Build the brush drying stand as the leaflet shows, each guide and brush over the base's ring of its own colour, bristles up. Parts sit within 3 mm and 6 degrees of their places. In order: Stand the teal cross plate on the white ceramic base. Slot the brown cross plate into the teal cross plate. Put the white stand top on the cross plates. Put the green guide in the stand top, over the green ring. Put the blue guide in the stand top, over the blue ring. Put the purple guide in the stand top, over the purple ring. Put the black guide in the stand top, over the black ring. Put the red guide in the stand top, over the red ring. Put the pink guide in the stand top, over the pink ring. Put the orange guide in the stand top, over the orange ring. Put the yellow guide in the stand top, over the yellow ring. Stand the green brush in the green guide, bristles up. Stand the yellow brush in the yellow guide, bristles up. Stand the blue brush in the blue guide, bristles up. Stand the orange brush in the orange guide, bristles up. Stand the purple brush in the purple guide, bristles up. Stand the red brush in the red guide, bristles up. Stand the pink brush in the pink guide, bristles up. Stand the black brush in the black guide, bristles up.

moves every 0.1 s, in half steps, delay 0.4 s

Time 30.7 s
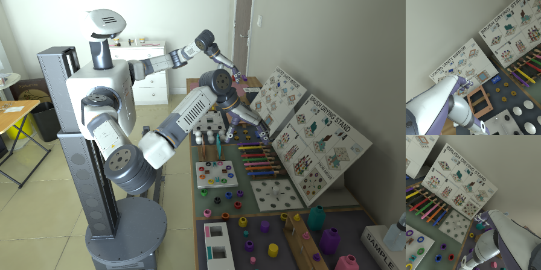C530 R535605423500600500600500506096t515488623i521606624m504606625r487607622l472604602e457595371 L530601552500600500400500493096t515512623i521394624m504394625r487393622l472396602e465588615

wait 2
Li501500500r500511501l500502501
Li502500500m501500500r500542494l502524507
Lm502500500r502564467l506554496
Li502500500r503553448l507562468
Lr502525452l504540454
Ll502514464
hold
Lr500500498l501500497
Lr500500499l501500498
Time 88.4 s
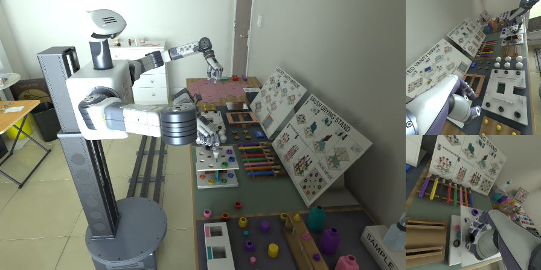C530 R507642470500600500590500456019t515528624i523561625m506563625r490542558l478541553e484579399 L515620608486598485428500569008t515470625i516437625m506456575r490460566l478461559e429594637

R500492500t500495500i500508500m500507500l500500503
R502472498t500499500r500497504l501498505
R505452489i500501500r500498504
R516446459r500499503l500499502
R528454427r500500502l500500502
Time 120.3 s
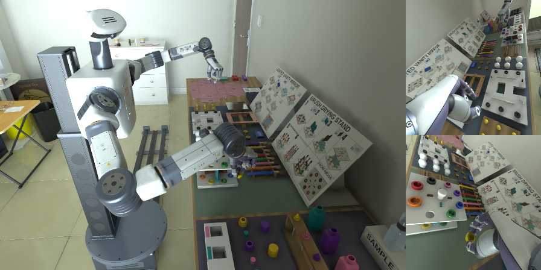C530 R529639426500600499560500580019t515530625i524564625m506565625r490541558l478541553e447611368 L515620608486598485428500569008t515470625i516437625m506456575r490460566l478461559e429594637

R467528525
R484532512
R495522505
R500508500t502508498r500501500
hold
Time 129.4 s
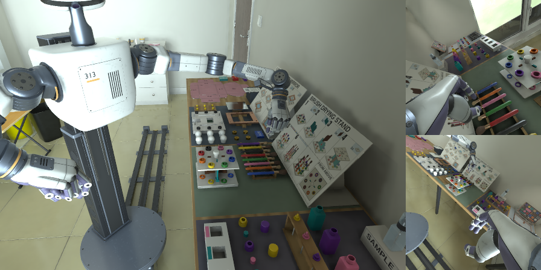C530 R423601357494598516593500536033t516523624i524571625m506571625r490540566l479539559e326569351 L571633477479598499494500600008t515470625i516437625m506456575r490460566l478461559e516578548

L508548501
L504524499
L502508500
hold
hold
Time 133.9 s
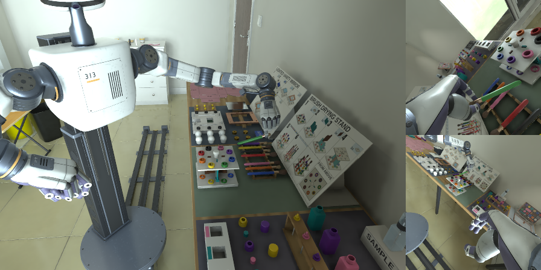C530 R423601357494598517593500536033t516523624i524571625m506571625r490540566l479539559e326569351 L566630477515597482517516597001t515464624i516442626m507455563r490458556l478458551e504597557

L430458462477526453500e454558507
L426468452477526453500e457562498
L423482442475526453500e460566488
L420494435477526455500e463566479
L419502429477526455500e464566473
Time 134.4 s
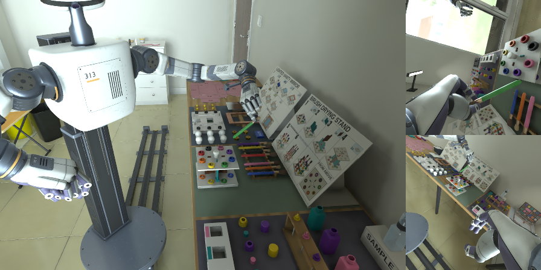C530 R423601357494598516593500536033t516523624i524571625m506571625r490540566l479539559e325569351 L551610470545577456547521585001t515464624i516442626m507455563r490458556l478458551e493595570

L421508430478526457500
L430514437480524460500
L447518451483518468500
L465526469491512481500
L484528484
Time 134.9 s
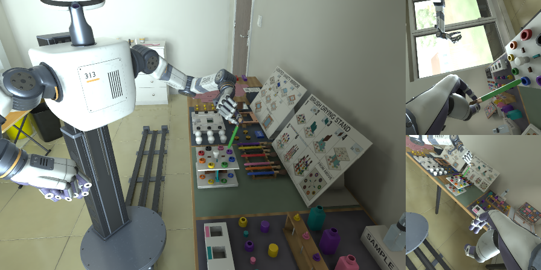C530 R423601357494598516593500536033t516523624i524571625m506571625r490540566l479539559e326569351 L531606453558543431573511568001t515464624i516442626m507455563r490458556l478458551e483612567

L495518495
hold
hold
hold
L498502498496500499500
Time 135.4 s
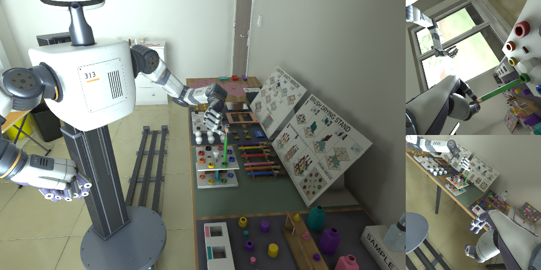C530 R423601357494598516593500536033t516523624i524571625m506571625r490540566l479539559e326569351 L520610443556524421581502558001t515464624i516442626m507455563r490458556l478458551e476623561

L495504497493500495500
L495510497
L498512498
hold
hold
hold
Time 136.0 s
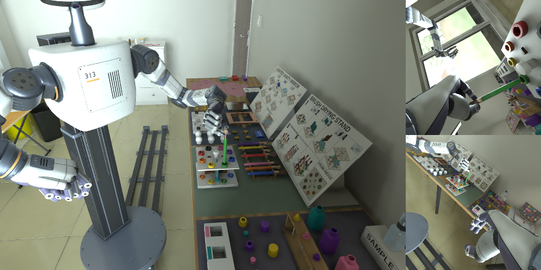C530 R423601357494598516593500536033t516523624i524571625m506571625r490540566l479539559e325569351 L520611443557521420581502558001t515464624i516442626m507455563r490458556l478458551e473624560

L500512502
L500524502
L500540500
L500550500
L500560500
L500562500
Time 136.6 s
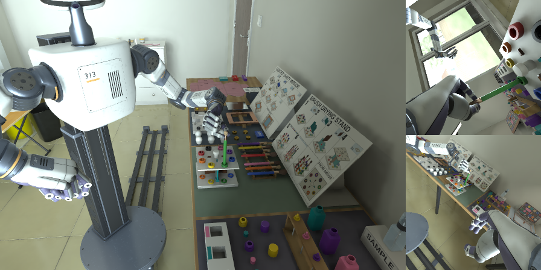C530 R423601357494598516593500536033t516523624i524571625m506571625r490540566l479539559e325569351 L520613443557521420581502558001t515464624i516442626m507455563r490458556l478458551e472625560

L500552500
L500540500
L500530500
L500522500
L500512502
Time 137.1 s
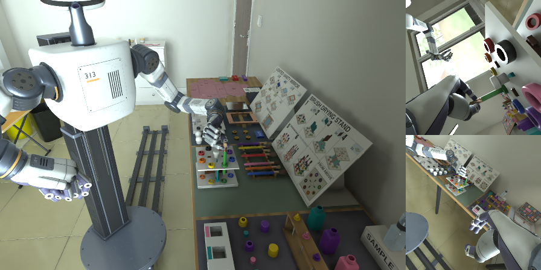C530 R423601357494598516593500536033t516523624i524571625m506571625r490540566l479539559e325569351 L520627443557521420581502558001t515464624i516442626m507455563r490458556l478458551e465630558

hold
hold
hold
L500500500t501495499i501505499
L500502500t501500500i500501500
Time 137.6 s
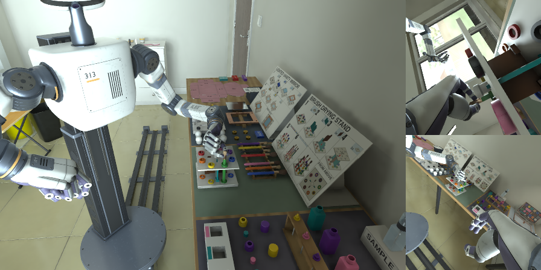C530 R423601357494598516593500536033t516523624i524571625m506571625r490540566l479539559e325569351 L520634443557521420581502558001t515464624i516442626m507455563r490458556l478458551e462632556

Lt500502500i500498500
Lt500504500i500496500
L498500502t500504500i500495500
L495498507i499496500
L485494520m500502504r500502503l500501501
L479488535502498500500m500501504r500502506l501502506
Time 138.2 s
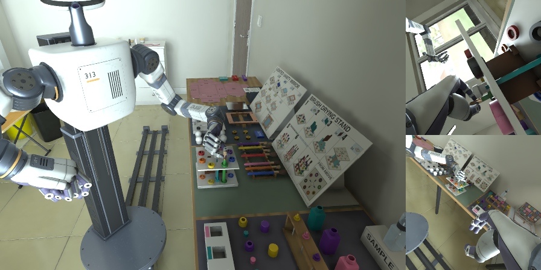C530 R423601357494598516593500536033t516523624i524571625m506571625r490540566l479539559e325569351 L520634443557521420581502558003t515466625i516441626m507455563r490458556l478458551e461632556

L498480543506494511500m500500506r500501506
L528472542511488523500m500500504r500500503l500501503e528460542
L563474542517482534500m500502505r500500502l500500502e560448538
L583480541520476542500m499502504r500500502l500500502e577440531
L587488544521474546500m499501504
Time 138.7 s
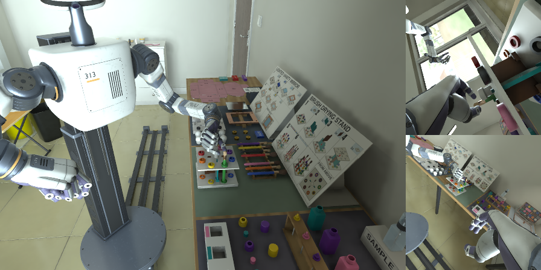C530 R423601357494598517593500536033t516523624i524571625m506571625r490540566l479539559e326569351 L517633449557523421581502559008t515469625i515436626m507456566r490460560l479460555e458630560

L580500547521476546500r500500502l500500502
L575510556521476546500r500500502
L574520562523476545500m500499501
L576526566523474545500m500499501
L574528564523474545500e551446503
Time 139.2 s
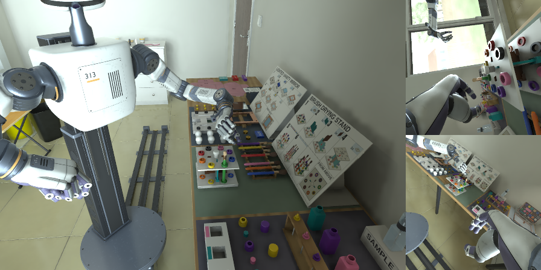C530 R423601357494598516593500536033t516523624i524571625m506571625r490540566l479539559e325569351 L534629461557554438565516574008t515469625i515436626m506458573r490460564l479461558e472617569

L574528564523476545500e552450495
L576530568523476545500e554456484
L574530566522476543500
L576532568522476543500
L576534566523476545500
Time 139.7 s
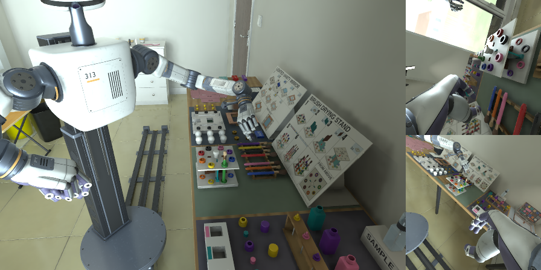C530 R423601357494598516593500536033t516523624i524571625m506571625r490540566l479539559e326569351 L553636478539584463539522590008t515469625i515436626m506457574r490460566l478461559e485604571

L570538563523474545500
L551548545522476541500
L528556528520480538500
L510552511516484528500
L500540502511490519500
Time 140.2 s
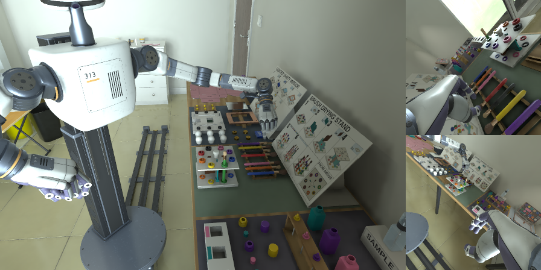C530 R423601357494598516593500536033t516523624i524571625m506571625r490540566l479539559e326569351 L572645496505599486510513599008t515469625i515436626m506457574r490460566l478461559e500598562

L498524498507496509500
L498508500503498504500
hold
hold
hold
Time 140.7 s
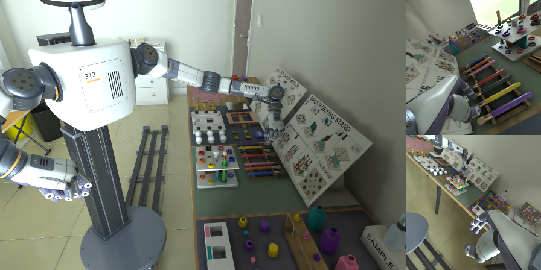C530 R423601357494598516593500536033t516523624i524571625m506571625r490540566l479539559e326569351 L576657502480598498494501600008t515469625i515436626m506457574r490460566l478461559e509600546

L500514498
L497528496
L495532497
L496526501t500494500i501507500
L496514501
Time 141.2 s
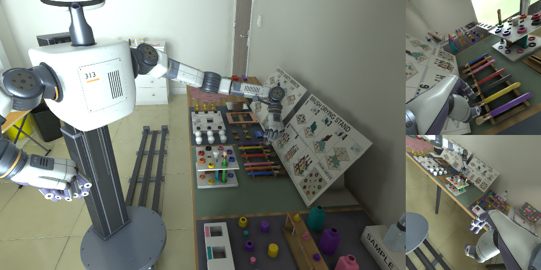C530 R423601357494598516593500536033t516523624i524571625m506571625r490540566l479539559e326569351 L576657502479598499493500600008t515469625i515436626m506457574r490460566l478461559e510600545

Lt500494500i501507500
L498500498t500498499i501507499
Lt501495498i501506498
Lt501490497i501510497m500500497r500500498l501500498
Lt501487496i501510496r500500497
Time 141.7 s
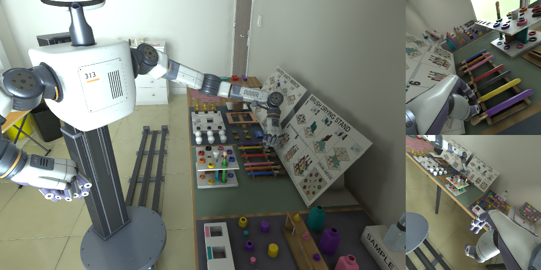C530 R423601357494598516593500536033t516523624i524571625m506571625r490540566l479539559e326569351 L575663502479598499494500600002t515466625i516441626m506457574r490460566l478461559e509602543

Li502510496m500500497l501500497
L498486500i502511496m500500497r500500497
L498464500m500500497r500500497l500500498
L490440501497504492500t501489497m500500497l500500498
L476422501490512483500m500500497r500500497l500500498
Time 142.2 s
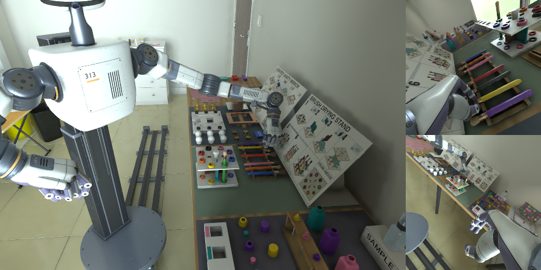C530 R423601357494598516593500536033t516523624i524571625m506571625r490540566l479539559e326569351 L574664502479598499494500600000t515465624i516443626m506456572r490460564l479460558e509602543

L456412500482520474500e457462595
L443406500475524467500m500500497r500499497l500499498e449444606
L439410495475526465500e445432599
L439420484475526465500m500500497r500499498l500499498e450450574
L442430476475526467500e451482552
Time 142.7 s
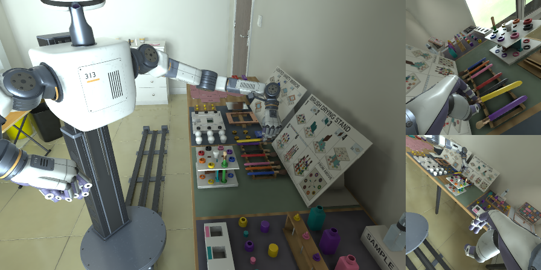C530 R423601357494598517593500536033t516523624i524571625m506571625r490540566l479539559e326569351 L571650501487599495499505600000t515464624i516442626m506456568r490460560l479460555e506599552

L437434471475526465500m500499498r499499498l500499498e448522534
L432432461472528462500e441552523
L426436452472530460500e447564508
L425444442472532460500t502489497r500498499e455562498
L428456432472530462500e466554491
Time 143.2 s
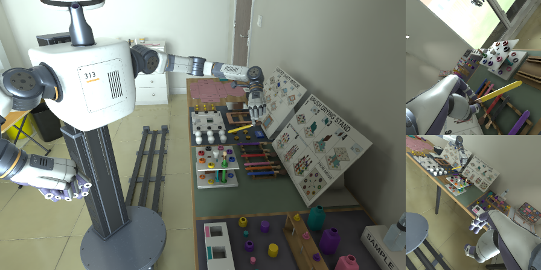C530 R423601357494598517593500536033t516523624i524571625m506571625r490540566l479539559e325569351 L557629497515595474526522594000t515464624i516442626m506456564r490459557l478459552e493587574

L428464423472530462500e474552486
L432468423475528463500e483548480
L432470421475528463500e490544475
L432472419473528464500e496542470
L434472419473528464500e501542465
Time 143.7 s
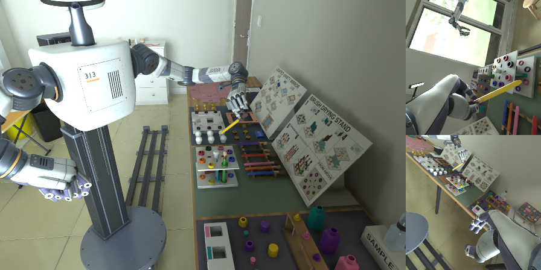C530 R423601357494598516593500536033t516523624i524571625m506571625r490540566l479539559e326569351 L538614481536576445559527576000t515464625i516442626m506455563r490457555l478458551e480601576

L434472421475528463500e508540460
L434472421474528461500e512538456
L441482428475526465500e510538454
L451494438477524469500
L468518458485516480500
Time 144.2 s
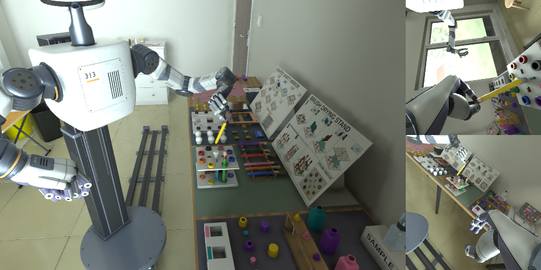C530 R423601357494598516593500536033t516523624i524571625m506571625r490540566l479539559e326569351 L521605459540547421583517553000t515464625i516442626m506455563r490457555l478458551e478613569

L483542480
L493552495
L498544500
L500526500
L500512500
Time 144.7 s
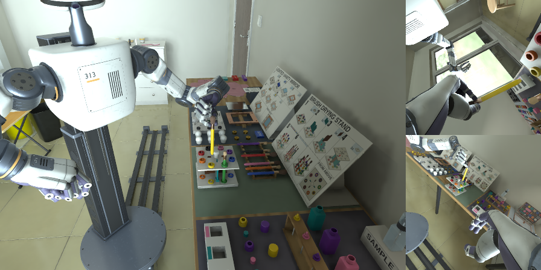C530 R423601357494598516593500536033t516523624i524571625m506571625r490540566l479539559e326569351 L508603443533522408594502534000t515464625i516442626m506455563r490457555l478458551e479622558

hold
hold
hold
L504504499
L504508497
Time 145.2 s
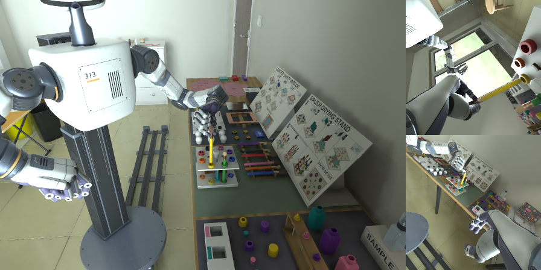C530 R423601357494598516593500536033t516523624i524571625m506571625r490540566l479539559e326569351 L507611443533522408594502534000t515464625i516442626m506455563r490457555l478458551e474626558

L504510497
L500508498
L500506500
hold
L500500500
hold
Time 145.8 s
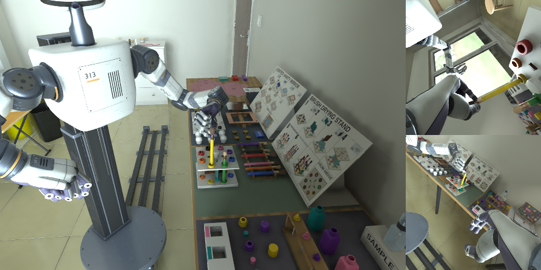C530 R423601357494598516593500536033t516523624i524571625m506571625r490540566l479539559e326569351 L508612443533522408594502534000t515464625i516442626m506455563r490457555l478458551e474626557

hold
L498512500
L498526500498500500500
L498542500
L500550500
L500560500
L500560500e479510497
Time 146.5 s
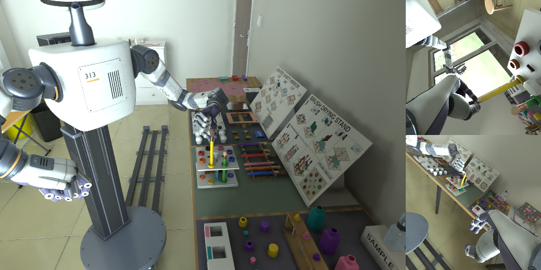C530 R423601357494598516593500536033t516523624i524571625m506571625r490540566l479539559e326569351 L508614443533522408594502534000t515464625i516442626m506455563r490457555l478458551e473627557

L500552500
L500540500
L500528500
L498520500
L500512500
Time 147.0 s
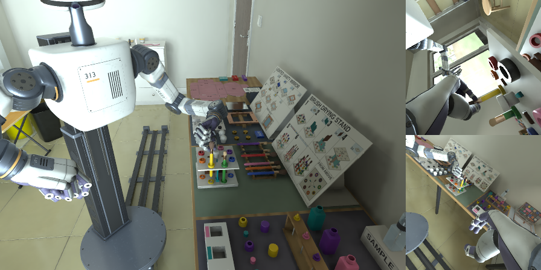C530 R423601357494598516593500536033t516523624i524571625m506571625r490540566l479539559e326569351 L508628442533521408594503534000t515464625i516442626m506455563r490457555l478458551e467630556

hold
L500500500
hold
hold
L500502500t501495498i501506498
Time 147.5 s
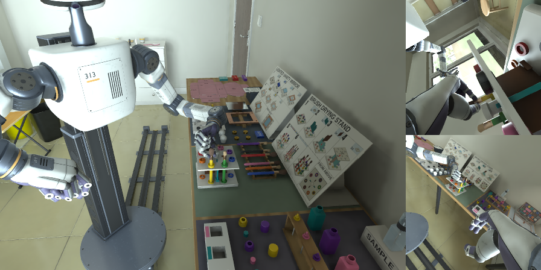C530 R423601357494598516593500536033t516523624i524571625m506571625r490540566l479539559e326569351 L508634442533521408594503534000t515464625i516442626m506455563r490457555l478458551e464632555

Lt499500500i500501500
Lt500502500i500498500
Lt500504500i499496500
L499500504t500505499i499494499m500500502r500501502l500501501
L497498508m500499504r500502506l501503503
L490494528t500502500i500497500m500500505r500501504l501502505
L488488544502500502500m500503506r500503504
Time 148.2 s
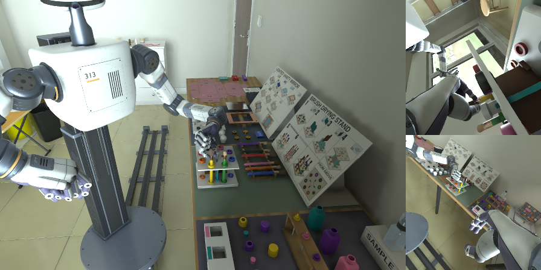C530 R423601357494598516593500536033t516523624i524571625m506571625r490540566l479539559e326569351 L508634442533521408594503534003t515466625i516441626m506455563r490457555l478458551e464632555

L509480549508492513500i500501500m500503505r500501505l500500502
L538472541516482524500m500501505l500499503
L567474529523476533500l500500503
L583480516526472539500r500500502e572452520
L590490509528470540500m500499502
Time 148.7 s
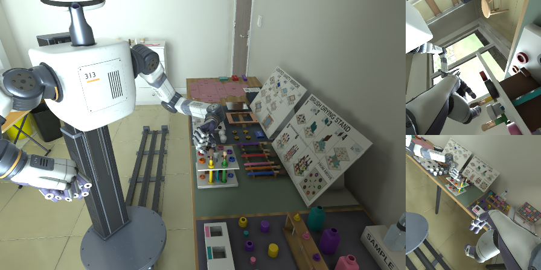C530 R423601357494598516593500536033t516523624i524571625m506571625r490540566l479539559e326569351 L506633449533523408594504535009t515470624i516435626m506457569r490460561l479461555e461630559

L590500505528470542500r500500501l500500501
L591510501528468542500
L592520497528468542500
L592526493528470540500l501500501
L594528493528470542500
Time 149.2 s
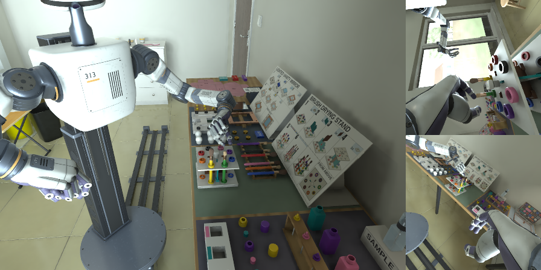C530 R423601357494598516593500536033t516523624i524571625m506571625r490540566l479539559e326569351 L525629456540553425579521558009t515470625i515436625m506457574r490460566l478461558e474619565

L594530493528468542500
L596530492530468542500
L596532492530470540500
L598532492528470540500
L594534491528468540500
